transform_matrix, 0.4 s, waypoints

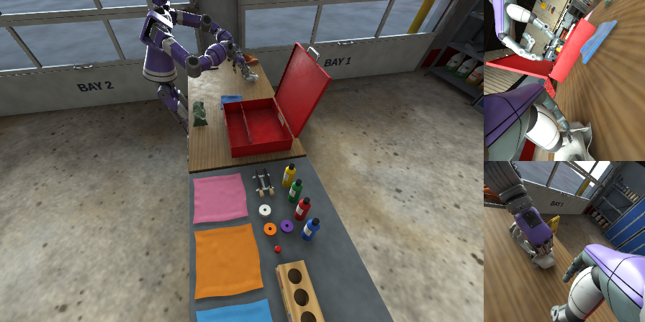R 513 -185 1012, 0 -1 -100, 90 43 0, 28, tips 15 17 124, 15 76 126, 6 44 74, -10 40 66. L 599 -59 908, 44 -27 -86, 0 95 -30, 0, tips 16 -39 123, 17 -57 124, 6 -44 73, -10 -40 65. Base. Camera 277 -1669 1734, 10 64 -76, 98 -18 -2
right matrix: -0.429 0.903 -0.002 0.513 0.903 0.429 -0.008 -0.185 -0.006 -0.005 -1.000 1.012; gripper: 0.028; thumb: 0.015 0.017 0.124; index: 0.015 0.076 0.126; middle: 0.006 0.044 0.074; ring: -0.010 0.040 0.066
left matrix: -0.900 0.004 0.436 0.599 -0.128 0.954 -0.272 -0.059 -0.417 -0.301 -0.858 0.908; gripper: 0.000; thumb: 0.016 -0.039 0.123; index: 0.017 -0.057 0.124; middle: 0.006 -0.044 0.073; ring: -0.010 -0.040 0.065
base: 0.000 0.000 0.000

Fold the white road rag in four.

right gripper: 0.027
left matrix: -0.900 0.004 0.436 0.597 -0.128 0.954 -0.272 -0.059 -0.417 -0.301 -0.858 0.908; thumb: 0.017 -0.055 0.117; index: 0.019 -0.040 0.118; middle: 0.006 -0.044 0.067; ring: -0.010 -0.041 0.059
